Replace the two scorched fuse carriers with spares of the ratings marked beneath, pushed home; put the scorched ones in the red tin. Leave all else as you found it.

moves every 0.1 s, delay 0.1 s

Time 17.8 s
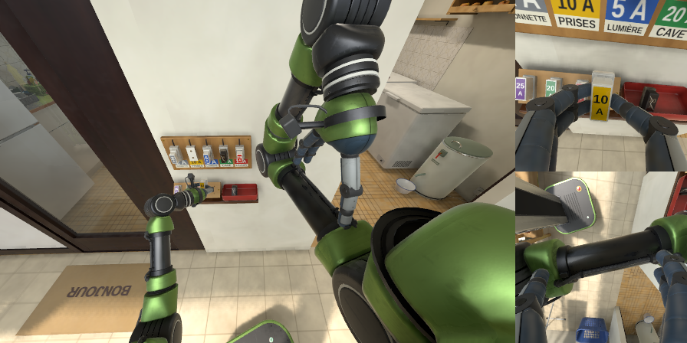C541 R529557304498600501476499597126t500425646i512574647m488574647e514581351 L439641380498547588600499503016t500516644i512484646m488484646e438657255

L484458498525500501500
L483457498525500500500
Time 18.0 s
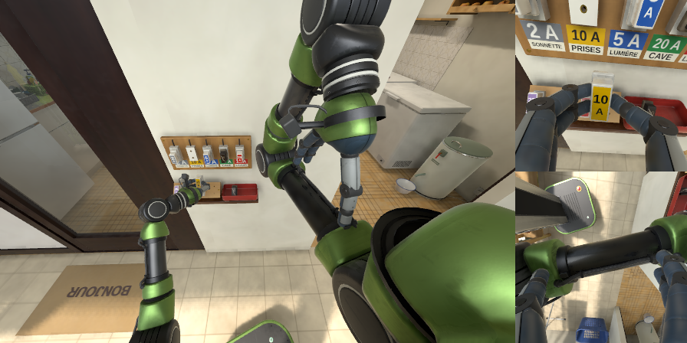C541 R529557304498600501476499597126t500425646i512574647m488574647e514581351 L436633380498533594600500502016t500516644i512484646m488484646e438658253

L484458502524499500500
L485461509522498501500
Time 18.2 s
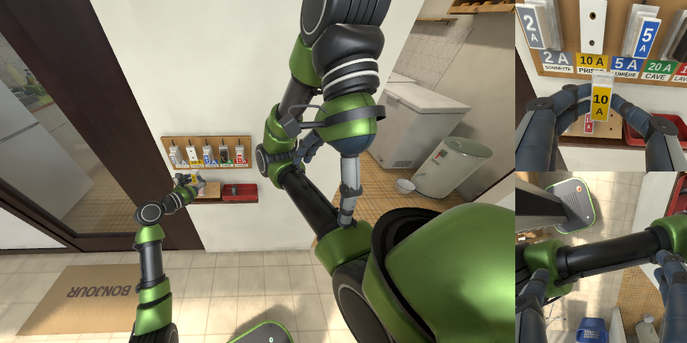C541 R529557304498600501476499597126t500425646i512574647m488574647e514581351 L434627380498523597600500502016t500516644i512484646m488484646e437658252

L489470519517497501500
L493482526511496501500
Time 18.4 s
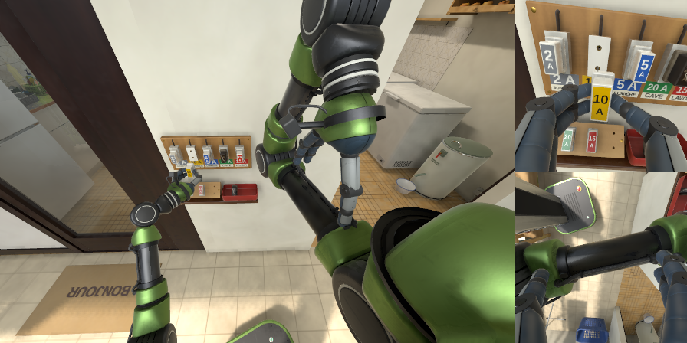C541 R529557304498600501476499597126t500425646i512574647m488574647e514581351 L430618382496507600600500504016t500516644i512484646m488484646e436657254

L498493525505496500500
L500498515
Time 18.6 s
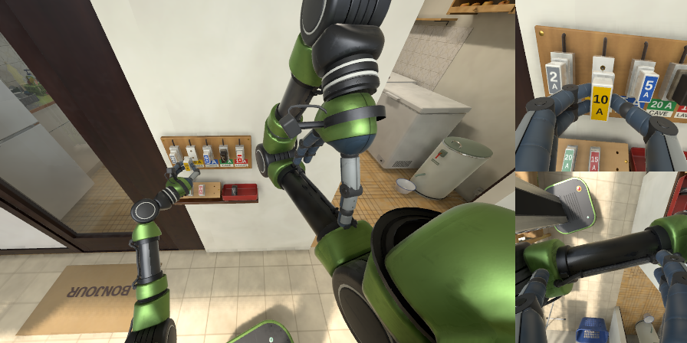C541 R529557304498600501476499597126t500425646i512574647m488574647e514581351 L429615387494501600600500506016t500516644i512484646m488484646e436656257

hold
hold
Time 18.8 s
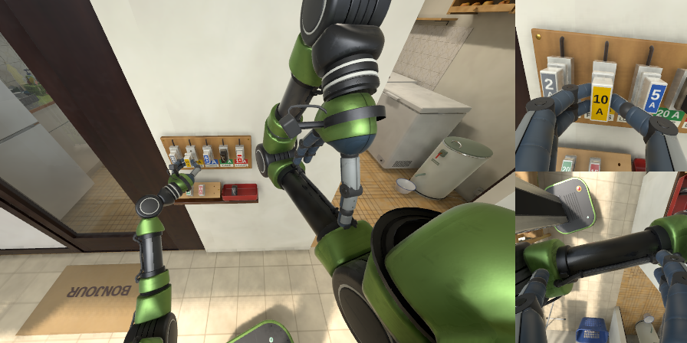C541 R529557304498600501476499597126t500425646i512574647m488574647e514581350 L429615389492500600600500508016t500516644i512484646m488484646e436655257

hold
hold
